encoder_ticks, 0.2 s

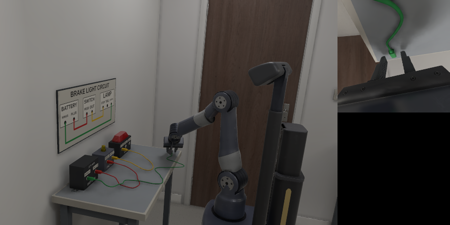R joints 25 17 105 -53 38 83, 423 -293 875, 21 -64 -73, 95 32 0, 36. Torso joints 332. Base. Camera 100 1249 1461, 22 -95 -22, -97 -24 7
2337,2246,3242,1446,2479,2998,36,332,0,0,2048

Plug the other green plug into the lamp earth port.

2336,2255,3248,1429,2470,3018,36,332,0,0,2048
